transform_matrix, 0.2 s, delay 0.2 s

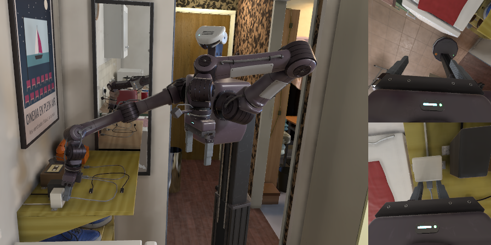R 658 -151 45, 19 -7 -98, -36 -93 0, 34. L 318 358 375, 0 0 -100, 0 -100 0, 110. Base. Camera 797 1174 732, -45 -86 -26, -89 45 5
right matrix: 0.912 -0.363 0.192 0.658 -0.355 -0.932 -0.072 -0.151 0.205 -0.002 -0.979 0.045; gripper: 0.034
left matrix: 1.000 -0.002 -0.003 0.318 -0.002 -1.000 -0.003 0.358 -0.003 0.003 -1.000 0.375; gripper: 0.110
base: 0.000 0.000 0.000

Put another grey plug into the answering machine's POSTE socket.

right matrix: 0.912 -0.363 0.190 0.655 -0.356 -0.932 -0.072 -0.149 0.203 -0.002 -0.979 0.054
left matrix: 1.000 -0.001 -0.004 0.319 -0.001 -1.000 -0.002 0.358 -0.004 0.002 -1.000 0.375
